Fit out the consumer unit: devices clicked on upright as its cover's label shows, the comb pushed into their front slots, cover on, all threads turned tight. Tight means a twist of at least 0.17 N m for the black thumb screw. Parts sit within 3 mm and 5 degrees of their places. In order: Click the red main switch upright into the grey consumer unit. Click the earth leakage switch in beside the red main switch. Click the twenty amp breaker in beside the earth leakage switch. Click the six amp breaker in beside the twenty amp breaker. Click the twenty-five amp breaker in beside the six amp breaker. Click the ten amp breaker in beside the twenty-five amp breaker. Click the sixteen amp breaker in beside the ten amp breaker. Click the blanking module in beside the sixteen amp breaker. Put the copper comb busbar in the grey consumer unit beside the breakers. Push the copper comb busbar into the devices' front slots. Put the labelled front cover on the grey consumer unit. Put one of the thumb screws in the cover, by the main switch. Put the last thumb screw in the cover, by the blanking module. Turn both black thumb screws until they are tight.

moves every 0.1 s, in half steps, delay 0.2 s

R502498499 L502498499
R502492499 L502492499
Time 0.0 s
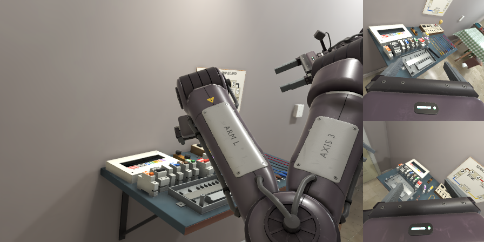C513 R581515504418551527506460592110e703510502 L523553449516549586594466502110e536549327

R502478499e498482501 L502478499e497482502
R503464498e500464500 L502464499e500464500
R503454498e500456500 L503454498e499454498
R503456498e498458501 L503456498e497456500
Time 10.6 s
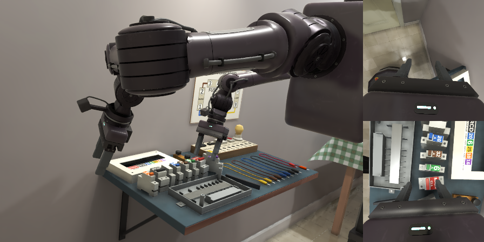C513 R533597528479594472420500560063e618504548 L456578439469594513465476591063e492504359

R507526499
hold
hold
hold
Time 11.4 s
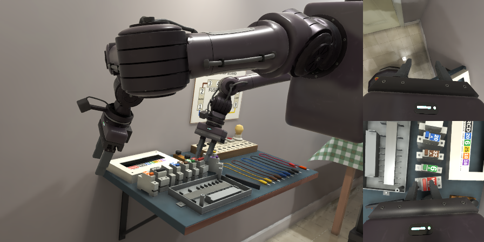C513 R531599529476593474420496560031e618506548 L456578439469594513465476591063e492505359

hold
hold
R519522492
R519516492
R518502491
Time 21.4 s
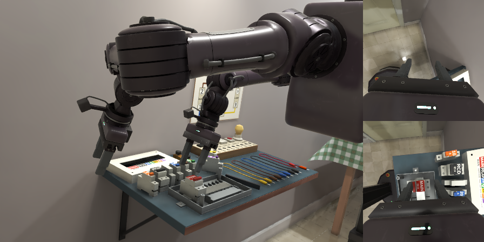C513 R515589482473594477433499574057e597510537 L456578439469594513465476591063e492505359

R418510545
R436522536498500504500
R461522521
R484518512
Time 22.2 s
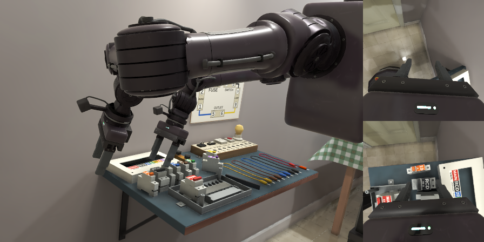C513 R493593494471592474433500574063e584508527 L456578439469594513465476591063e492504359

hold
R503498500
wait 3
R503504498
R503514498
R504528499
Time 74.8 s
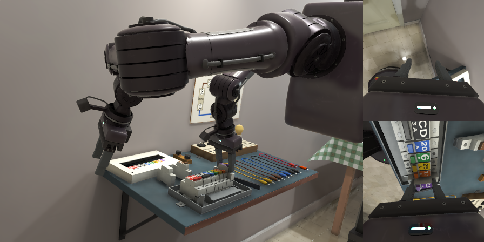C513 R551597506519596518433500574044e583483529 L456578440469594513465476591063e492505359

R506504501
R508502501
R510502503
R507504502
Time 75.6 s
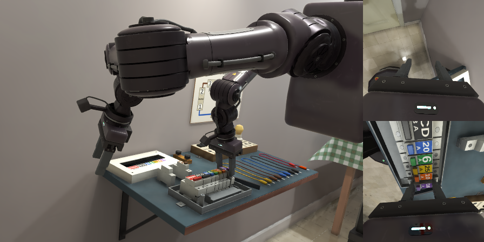C513 R551600506520596519433499574044e582485528 L456578439469594513465476591063e492505359

hold
hold
R502506499503500498500
R499514498506500495500
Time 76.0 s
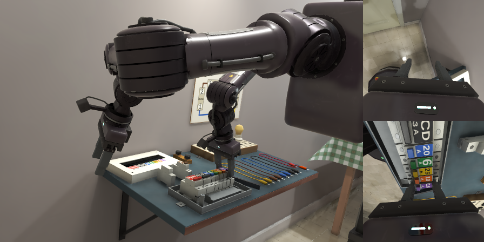C513 R551600506522595521433499574044e580486525 L456578439469594513465476591063e492505359

R499522498505500496500
R500532500
R503538500
R503538500
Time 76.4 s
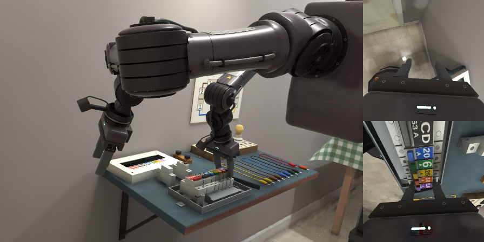C513 R550600505525594524433499574044e577487522 L456578439469594513465476591063e492505359

R503532500498500501500
R503526500498500501514
R503516500
R503508500
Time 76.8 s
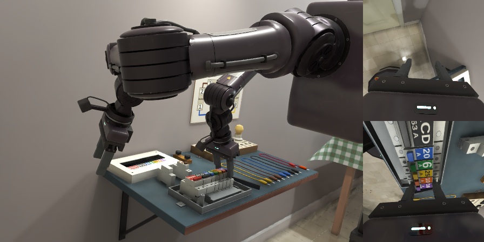C513 R550600505526593525433499574044e577488522 L456578439469594513465476591063e492505360

R503504500
hold
R508500494
hold
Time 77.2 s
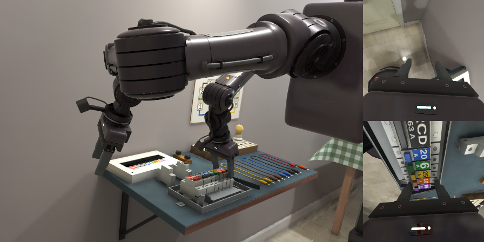C513 R550601506525594524433499574057e577487522 L455578440469594513465476591063e492505359

hold
R503500500
hold
hold
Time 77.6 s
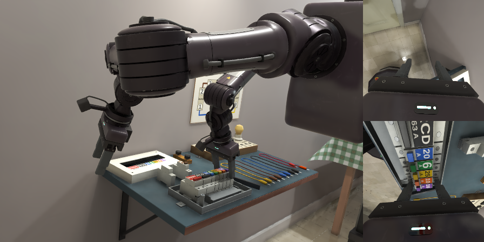C513 R550601505525594524433499574057e577487523 L456578439469594513465476591063e492505359

R503492500
R501480502
R496458501498500504500
R484444500495502507506
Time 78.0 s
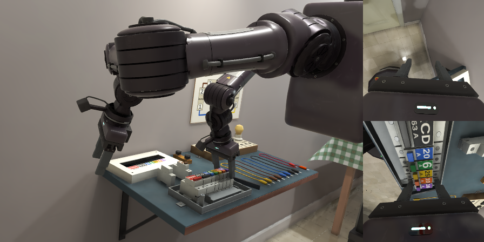C513 R550600505525594524433499574058e578487523 L456578439469594513465476591063e492505359

R459450500486502514500
R429468498478502523500
R401484497471502534500
R382496497466502540500
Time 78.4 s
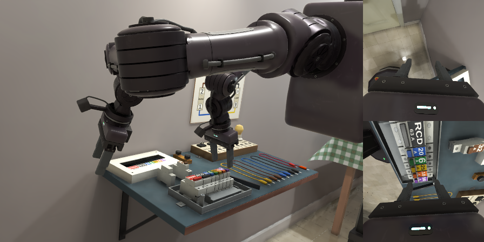C513 R545590505520596519433499575058e581480526 L456578439469594513465476591063e492505359

R375502497464502542500
R375504497464504542500
R393512498469504538500
R416522498475502530500
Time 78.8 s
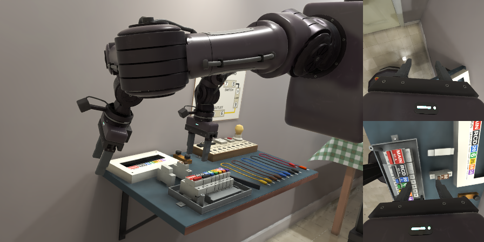C513 R521589505493600494435500576064e587483532 L456578440469594513465476591063e492505359

R448522498485500520500
R475514497492500512500
R492506496
hold
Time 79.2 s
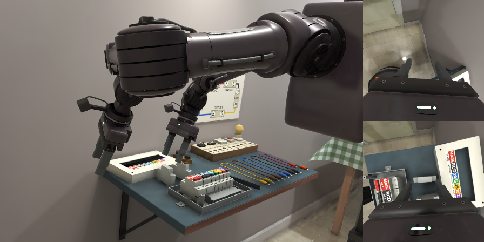C513 R503592505473594478436500577064e588493534 L456578440469594513465476591063e492504359

hold
R504500499
hold
hold
hold
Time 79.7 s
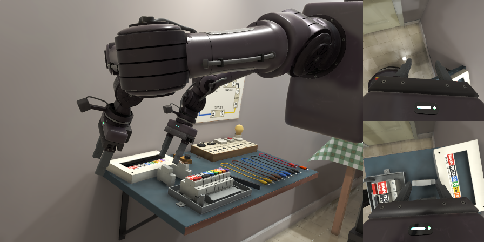C513 R500593505470592476436500577064e588495534 L456578439469594513465476591063e492504359

hold
R503506500
R503514500
R503528498
R503538498500500500467
R503532498
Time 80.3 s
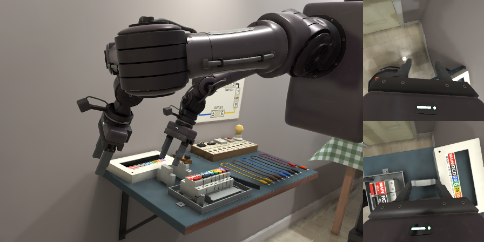C513 R500596505470592476436500577064e588496533 L456578439469594513465476591063e492504359

R504520499
R503508500
hold
hold
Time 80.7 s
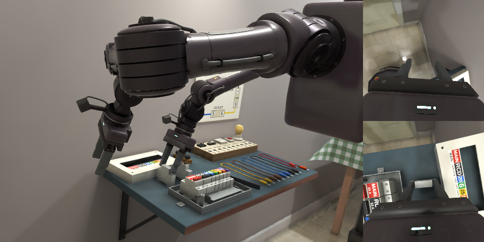C513 R500602504470592476436500577045e587500532 L456578439469594513465476591063e492504359

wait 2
R502492499
R502482499
R503460500
R506436501
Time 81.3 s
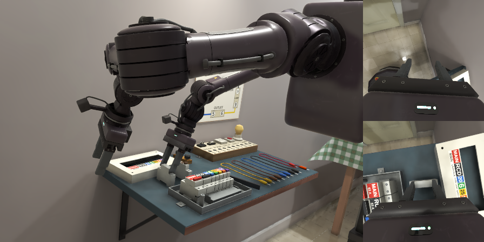C513 R500601504470592476436500577043e586500532 L456578439469594513465476591063e492504359

R511418501e513448513
R517412502e518442516
R537426504498500501500
R562448504497498502500
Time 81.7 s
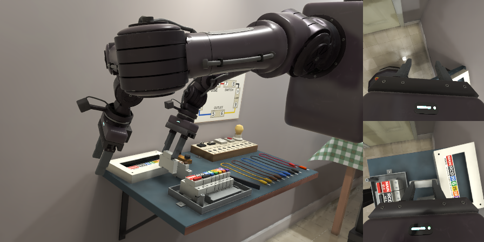C513 R501589504470592476436499577043e589492535 L456578440469594513465476591063e492504359

R587470507497496502500
R604488512497496502500
R614498511495498504500
R616500510495498504500
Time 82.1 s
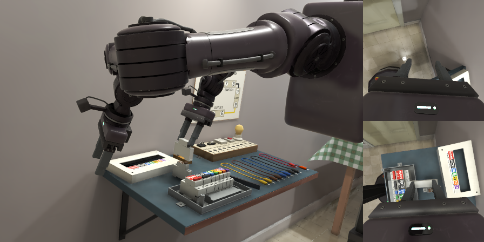C513 R513577505469591474435499576043e602483542 L456578439469594513465476591063e492504359

R614502508495496504500
R610508509497496502500
R593514508497496502500
R573516505
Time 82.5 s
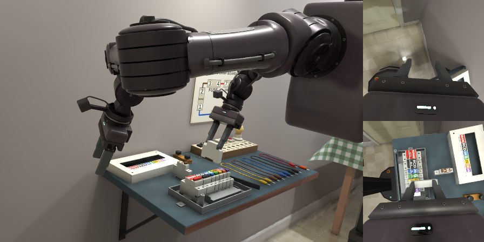C513 R537577508466590471434499575043e626483550 L456578440469594513465476591063e492504359

R547514504
R522508503498500501500
R510504500
hold
